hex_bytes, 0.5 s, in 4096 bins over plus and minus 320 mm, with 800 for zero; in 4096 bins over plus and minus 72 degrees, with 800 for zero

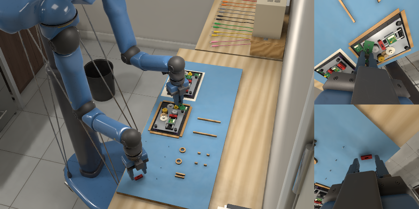R -170 1347 982, 1 100 1, -87 1 -50, 48. L 15 1301 1352, 1 100 1, -88 1 -48, 13. Base. Camera 1400, -5 70 72, 100 7 0

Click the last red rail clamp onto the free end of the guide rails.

8028008178008008007C57B09268417F77FD3FFE78800800800
